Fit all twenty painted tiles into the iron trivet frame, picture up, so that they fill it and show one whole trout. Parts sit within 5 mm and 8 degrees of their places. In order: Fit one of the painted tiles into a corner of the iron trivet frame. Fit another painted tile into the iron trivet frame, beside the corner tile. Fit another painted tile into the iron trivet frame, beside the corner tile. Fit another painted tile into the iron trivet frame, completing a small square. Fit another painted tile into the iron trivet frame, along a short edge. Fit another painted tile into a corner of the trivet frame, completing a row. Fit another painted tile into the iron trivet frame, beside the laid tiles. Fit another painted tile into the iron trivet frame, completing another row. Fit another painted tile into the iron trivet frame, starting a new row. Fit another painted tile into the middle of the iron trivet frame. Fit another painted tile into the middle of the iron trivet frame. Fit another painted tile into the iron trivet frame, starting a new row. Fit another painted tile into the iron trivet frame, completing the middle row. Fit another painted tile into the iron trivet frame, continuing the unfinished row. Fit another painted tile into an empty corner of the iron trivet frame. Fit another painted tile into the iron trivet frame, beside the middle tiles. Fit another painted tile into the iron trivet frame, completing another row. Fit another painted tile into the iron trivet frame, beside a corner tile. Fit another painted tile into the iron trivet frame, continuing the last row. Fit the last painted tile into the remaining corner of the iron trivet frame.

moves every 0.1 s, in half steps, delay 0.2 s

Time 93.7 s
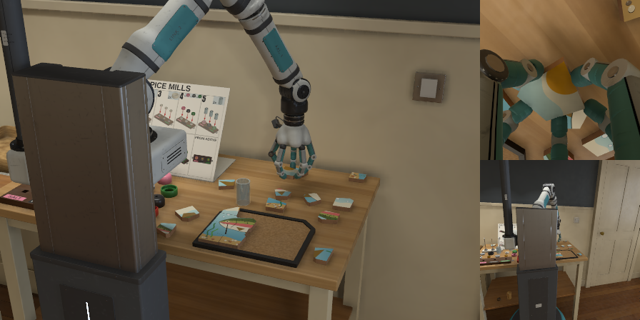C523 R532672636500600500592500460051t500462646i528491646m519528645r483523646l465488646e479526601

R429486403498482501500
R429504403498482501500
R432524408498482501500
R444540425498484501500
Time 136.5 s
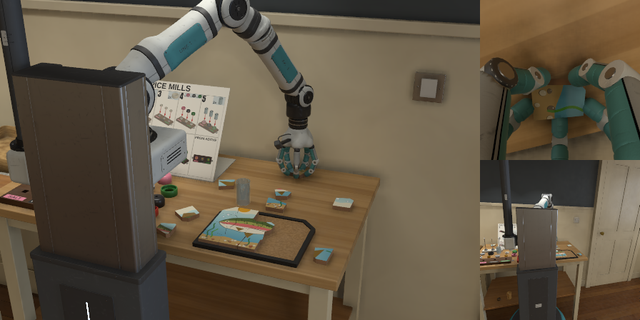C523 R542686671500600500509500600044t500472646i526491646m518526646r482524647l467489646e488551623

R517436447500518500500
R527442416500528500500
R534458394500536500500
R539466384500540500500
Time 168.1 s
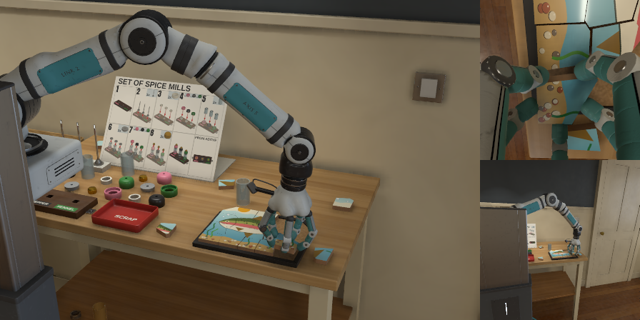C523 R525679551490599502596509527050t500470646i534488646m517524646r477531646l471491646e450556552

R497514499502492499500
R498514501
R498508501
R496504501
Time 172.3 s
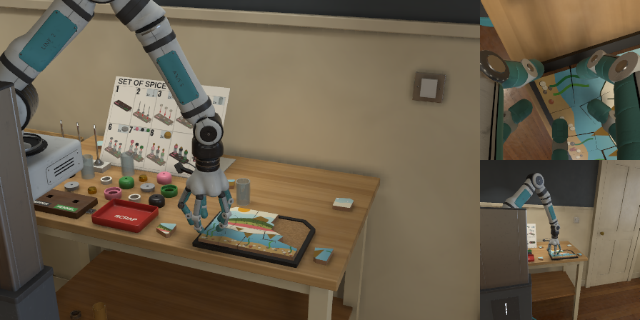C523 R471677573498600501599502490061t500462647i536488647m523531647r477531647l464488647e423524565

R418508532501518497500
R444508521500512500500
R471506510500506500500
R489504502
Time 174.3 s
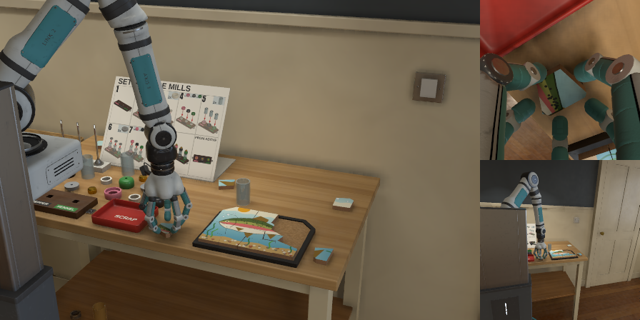C523 R449686582500600500597500474050t500467647i532490647m520527647r481527647l468490647e423526573

Ri495501500m500500499r499500500l505501500
Ri495502500m500500499l501500500
Rt500502499i499500500m499498499r501498499l501501499
Rt500505498i496502498m496493498r505493497l506502497
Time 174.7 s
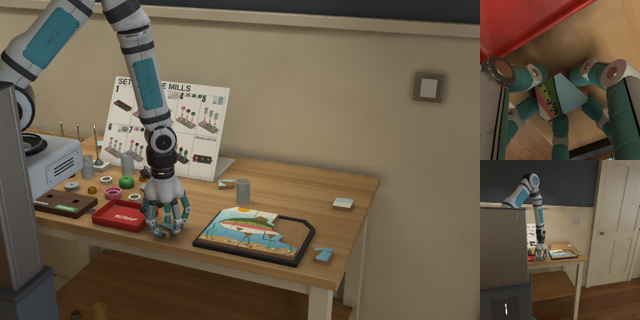C523 R449687582501600500597499474048t500468647i527491647m519526647r482526647l472491647e424526573

Rt500508497i491503495m493490496r508489495l511504495
Rt500510496i488504494m492488495r508487494l514505494
R500498500r507488495
R500496500r506488495l512504495
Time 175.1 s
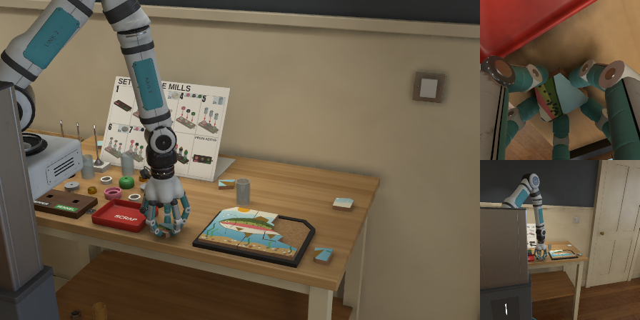C523 R449687582501600500597499474044t500469647i526491646m517524646r484524646l473491646e424526573

R500486500m494490496
R502472496r505488495
R515456480500502500500
R532446461
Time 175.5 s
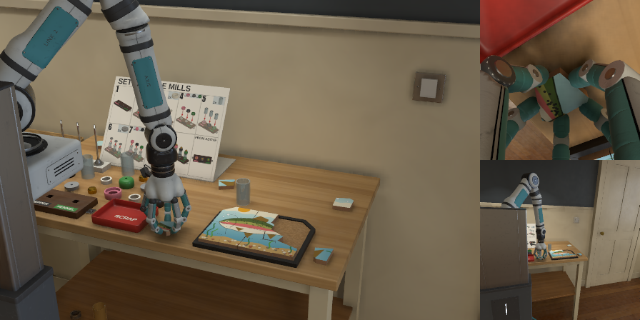C523 R450685582501600500597499474043t500469646i526491646m516524646r484524646l473491646e423525573

R549460440500502500500
R561484429500502500500
R550500442
R533504463498502501500
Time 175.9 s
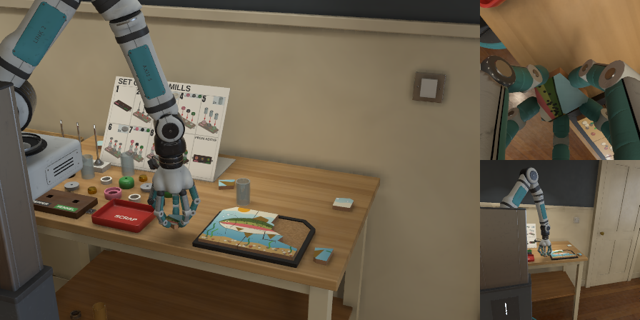C523 R460676570501600500596499472043t500469646i526491646m516524646r484524646l473491646e419521563

R515502483
Rm495489495r504487495
R498498501
hold
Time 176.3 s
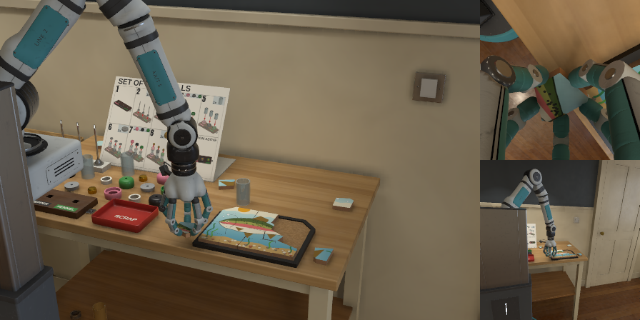C523 R465677565500600500596500472043t500469646i526491646m516524646r484524646l473491646e421522560

B501499500
B507496500
Rm496489496 B517491499
B529485498
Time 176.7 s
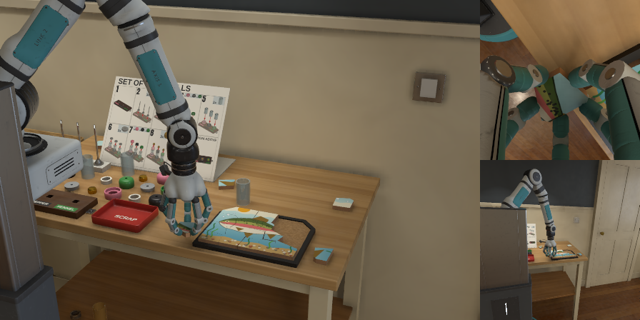C523 R465677566500600500596500471043t500469647i526491646m516524646r484524646l473491646e422522561

B539479497
B545476497
B547475497
B546476497
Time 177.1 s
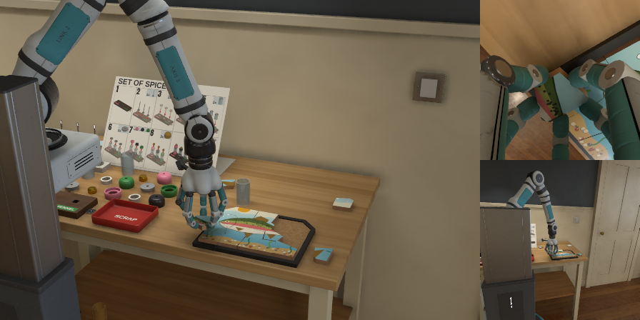C523 R479677577500600500596500471043t500469647i526491646m516524646r484524646l473491646e436522573

B541478497
Ri488504495m497489496r503487496l512505495 B533482498
B523488499
B512494499
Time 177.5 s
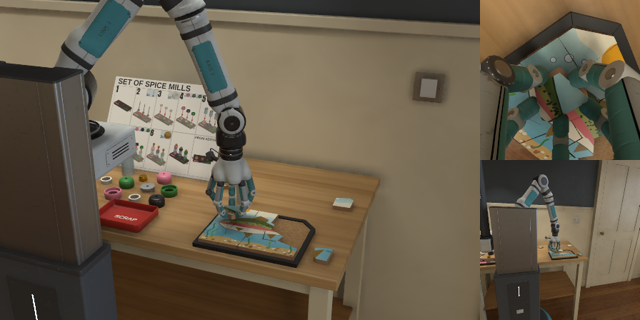C523 R496677591500600499595500470043t500469647i526491646m517524646r484524646l473491646e452522586

hold
hold
hold
hold
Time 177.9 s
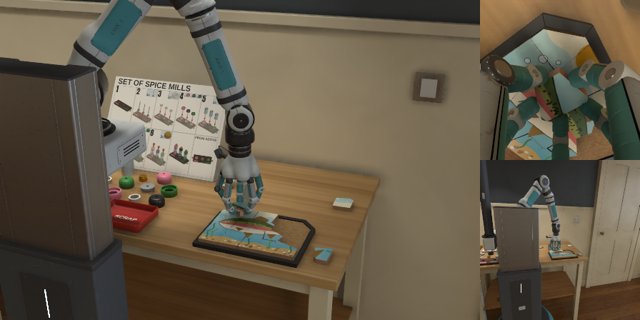C523 R497677592500600500595500470043t500469647i526491646m517523646r484524647l473491646e454522588

hold
hold
hold
R501498497
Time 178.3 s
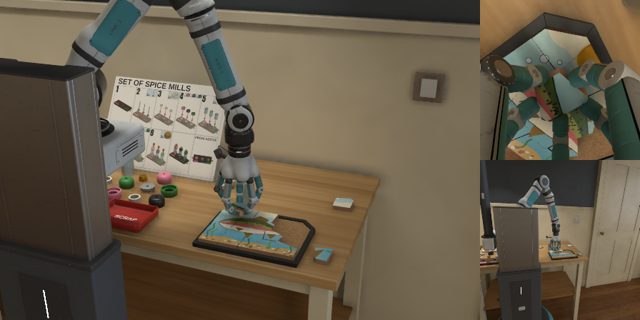C523 R498677592500600500595500470043t500469647i526491646m517523646r484524647l473491646e454522588

R513494491499500503500
R532490483499500506500
R561492465497502509500r502486495
R585496451495502513500
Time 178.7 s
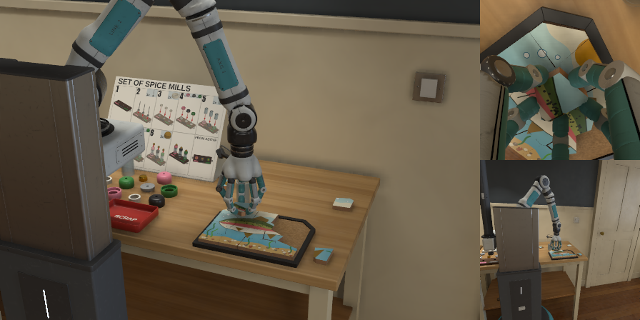C523 R501676590498600499595502470043t500469647i526491646m517523646r484524647l473491646e455523587

R595504447495502513500
R591510450495502513500
R569516463495502511500
R542518476496502505500
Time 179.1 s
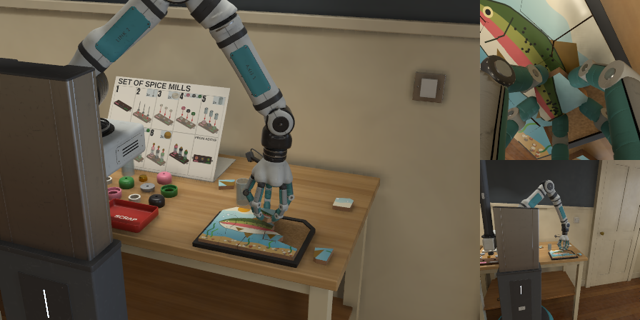C523 R518676581489599496594510468043t500468647i526491646m517523646r483523647l473490646e464530584

R517510489
hold
hold
Ri488504494m498490496
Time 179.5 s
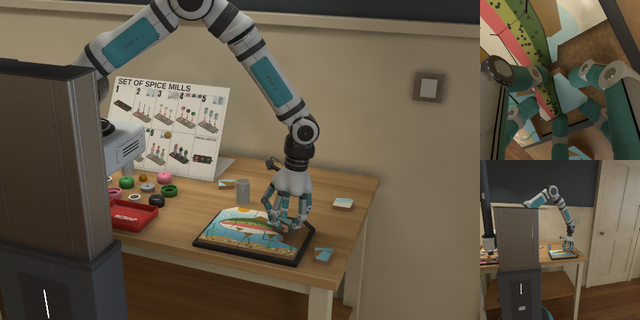C523 R527679576484599494594513467043t500468647i526491646m517523646r483523647l473490646e472539581

hold
hold
R496498501
hold
hold
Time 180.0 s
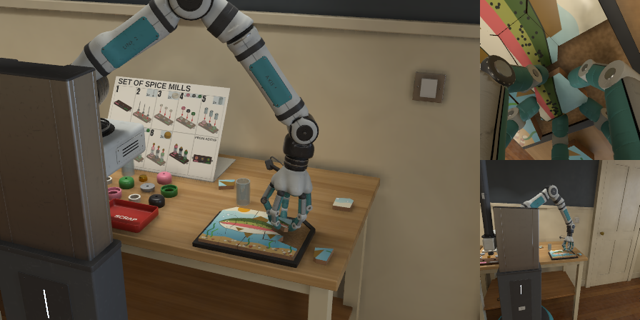C523 R526679576485599494594513467043t500468647i526491646m517523646r483523647l473490646e472539581

hold
R501502502498498501500
R501506502
R499510503
R498512501499500498500
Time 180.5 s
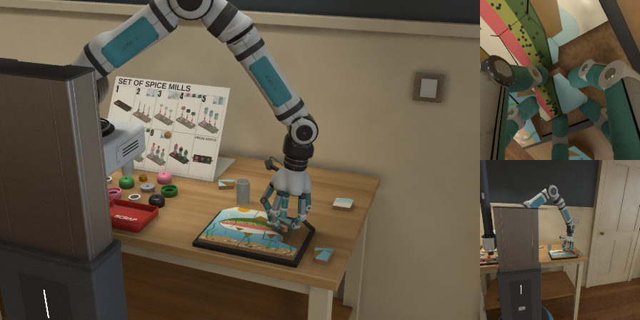C523 R527680576484599493594513468043t500468647i526491646m517523646r483523647l473490646e472540582

R497512499
R499508498m499490496l513506494
R498504497
R495500496
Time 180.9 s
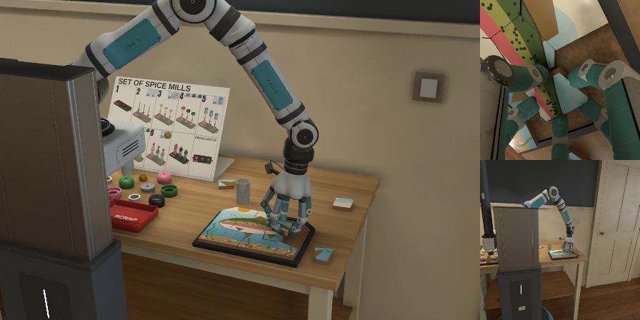C523 R527683577485599493594512468043t500468647i526491646m517523646r483523647l473490646e473541582

R492500496
R491500497
hold
hold
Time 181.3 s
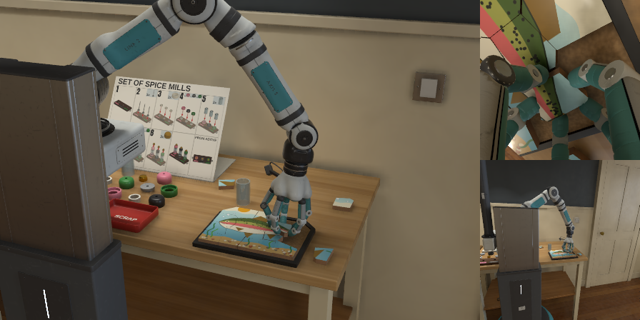C523 R526683576485599493594512468043t500469646i526491646m517523646r483524647l473491646e473541582

hold
Ri489503495m498492497r504488495l512505495
Rt500505499i495502498m500495499r501494498l506502498
Rt500499500i499500500m500499500r500499500l500500501
Ri501500500m500501500r499500500l499500500
Rt500499500r499500500
Rt500499500m501501500r499500500l499500500
Rt500498500i501499500r498501500l498499500
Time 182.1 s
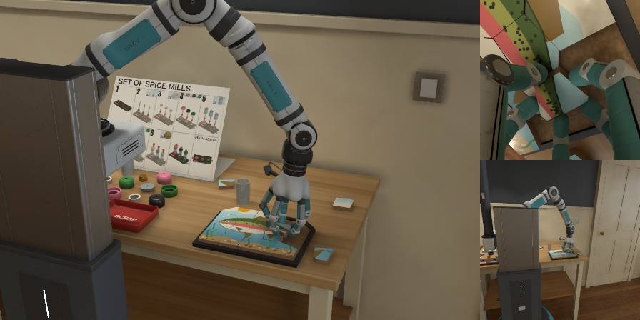C523 R526683576485599493594512468047t500467647i528491646m517525647r483525647l472490647e473541582

Rt500494500i506498500m504504500r495504500l494498500
Rt500492500i509497500m505505500r493507499l491497500
Rt500492500i507498500m504504500r496505499l490497500
Rl495499500
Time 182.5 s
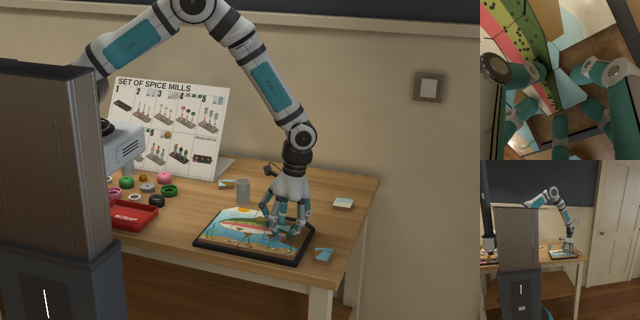C523 R526683576485599493594512468056t500462647i532489646m520528647r479529647l467489646e473541582

Rt500499500l499500500
Rt500503500r500499500l502501500
Rt500504500
hold
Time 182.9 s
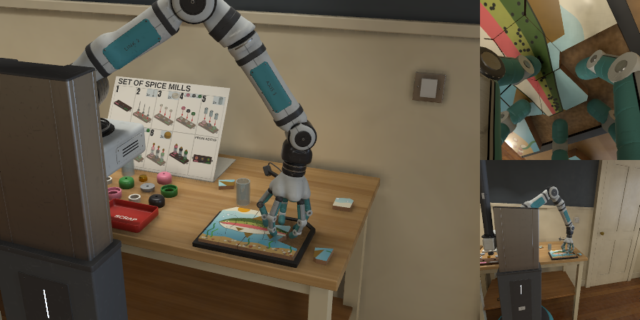C523 R526683576485599493594512468062t500459647i536488647m522530647r477531646l463488646e473541582

Rt500501500i501500500m501502500r500501500l499500500
R500490500t500496500i505499500m503504500r497504500l495499500
R500478500t500495500m503505500
R506474508503488501500m502503500l496499500
